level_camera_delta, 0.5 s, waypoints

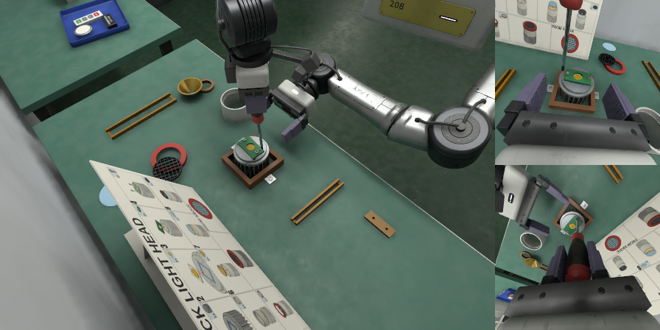R -16 466 478, 3 100 0, 0 0 -100, 33. L 16 607 540, -73 26 -64, -66 0 75, 94. Base. Camera 1537, -6 82 57, 100 7 0

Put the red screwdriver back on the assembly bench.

R546522468501474472467 L589430453499537501448 B500500500
